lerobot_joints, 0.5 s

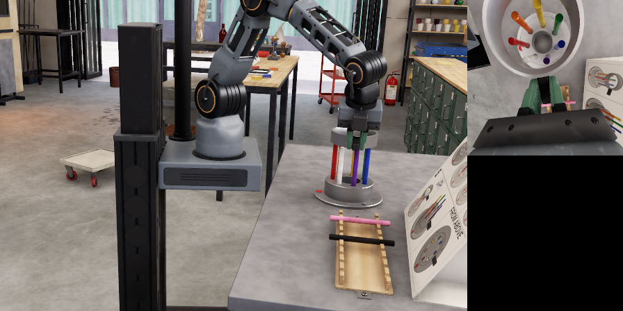R joints 47 22 99 15 70 48, 385 -276 1022, 5 30 -95, 98 -20 -1, 18. Torso joints 507. Base. Camera 60 -1481 1330, 3 96 -28, 100 -2 3
{"j1.pos": 46.6, "j2.pos": 22.2, "j3.pos": 99.4, "j4.pos": 15.1, "j5.pos": 69.6, "j6.pos": 48.2, "grip.pos": 19, "t1.pos": 506.8, "forward.pos": 0.0, "left.pos": 0.0, "turn_left.pos": 0.0}

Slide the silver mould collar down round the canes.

{"j1.pos": 46.8, "j2.pos": 25.1, "j3.pos": 101.7, "j4.pos": 15.8, "j5.pos": 64.9, "j6.pos": 46.4, "grip.pos": 0, "t1.pos": 506.8, "forward.pos": 0.1, "left.pos": 0.0, "turn_left.pos": 0.0}
